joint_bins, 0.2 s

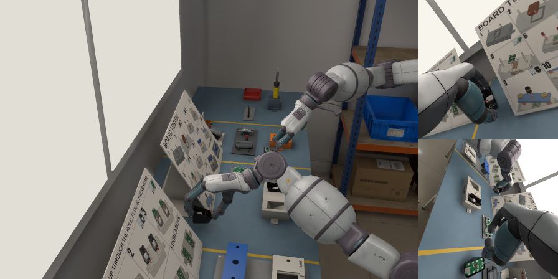R joints 63 59 -48 122 50 -58 -13, 671 -218 914, 37 -21 -90, 50 87 0, 6, tips 24 39 133, 27 78 135, 9 54 93. L joints 56 16 -30 94 -15 -70 49, 890 151 872, 40 12 -91, -87 -27 -42, 59, tips 22 -18 153, 29 -98 154, 6 -98 154. Torso joints 462. Base. Camera 709 1095 1660, 15 -86 -49, -99 -17 0

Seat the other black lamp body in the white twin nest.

128 128 128 128 128 128 128 13 128 128 128 128 128 128 128 128 128 127 130 128 147 142 107 117 101 128 128 128 128 128 128 128 128 128 128 128 128 128
